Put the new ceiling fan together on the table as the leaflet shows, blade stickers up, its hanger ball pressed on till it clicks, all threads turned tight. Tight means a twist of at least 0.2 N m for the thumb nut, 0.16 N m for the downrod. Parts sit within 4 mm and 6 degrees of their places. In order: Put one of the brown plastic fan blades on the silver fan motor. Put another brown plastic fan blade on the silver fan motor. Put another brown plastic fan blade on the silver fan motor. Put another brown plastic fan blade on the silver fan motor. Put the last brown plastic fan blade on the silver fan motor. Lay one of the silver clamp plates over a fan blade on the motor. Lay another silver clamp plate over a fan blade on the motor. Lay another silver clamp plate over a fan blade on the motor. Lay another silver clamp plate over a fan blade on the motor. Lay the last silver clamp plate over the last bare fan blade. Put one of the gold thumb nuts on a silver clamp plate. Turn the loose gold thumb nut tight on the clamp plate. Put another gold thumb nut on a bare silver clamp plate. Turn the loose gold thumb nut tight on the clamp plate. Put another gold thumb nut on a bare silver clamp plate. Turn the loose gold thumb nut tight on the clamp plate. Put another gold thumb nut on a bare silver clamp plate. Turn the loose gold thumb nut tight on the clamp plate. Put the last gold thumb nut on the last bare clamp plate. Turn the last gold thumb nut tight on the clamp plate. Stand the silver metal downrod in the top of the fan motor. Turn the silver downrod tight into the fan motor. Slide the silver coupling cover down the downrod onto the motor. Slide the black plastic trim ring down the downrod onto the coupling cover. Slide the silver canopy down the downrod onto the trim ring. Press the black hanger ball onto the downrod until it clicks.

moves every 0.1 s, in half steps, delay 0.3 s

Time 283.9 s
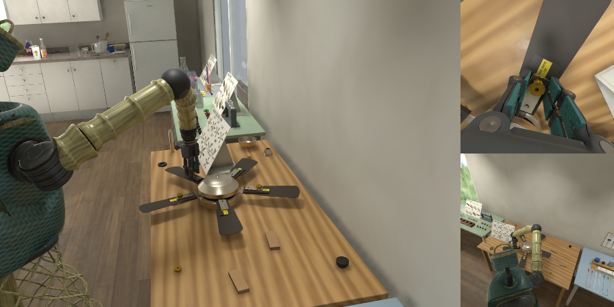C522 R440708706500600500551500586034e445576612

R498500501500476500500
hold
R500500500500506500500
R500500500500542500500
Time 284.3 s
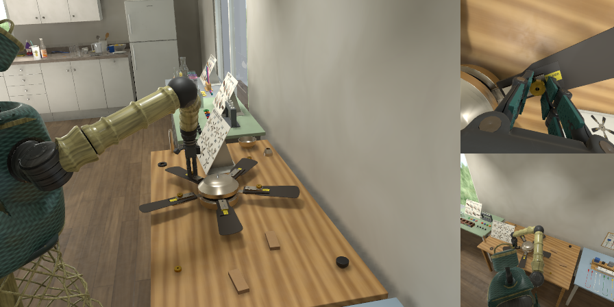C522 R441708706500600500483500599025e450582608

R500500500500582500500e481478514
R500500500500606500500
R500500500500612500500
R498500501500614500500e464464526
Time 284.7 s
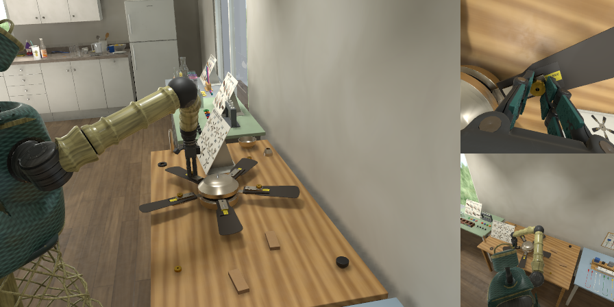C522 R441708706500600500494500600024e449581608

R498500501500614500500
R500500500500614500500e459466530
R501500502500612500500
R501500502500612500500e452470534
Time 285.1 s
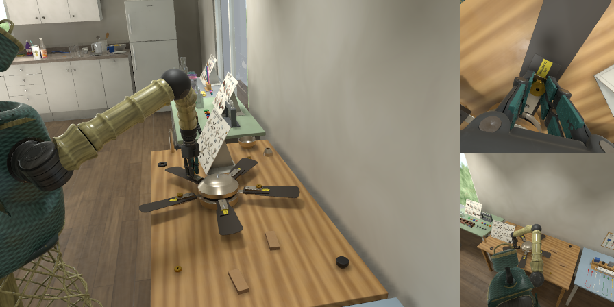C522 R441708706500600500568500573024e443574613

R501500502498612501500
R501500502498612501500e446474536
R501500502500614500500
R501500502499614498500e442478537
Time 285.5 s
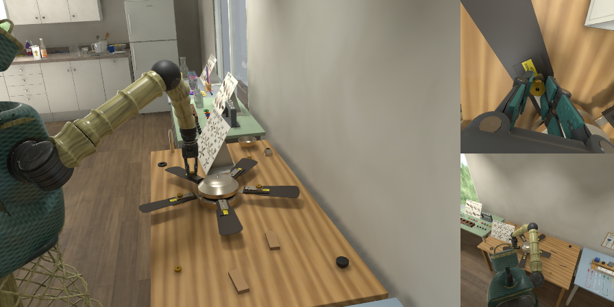C522 R441708706500600500600500497024e433567619

R501502502499614498500
R500502500499614498500
R500502500499614498500
R500502500500612500500
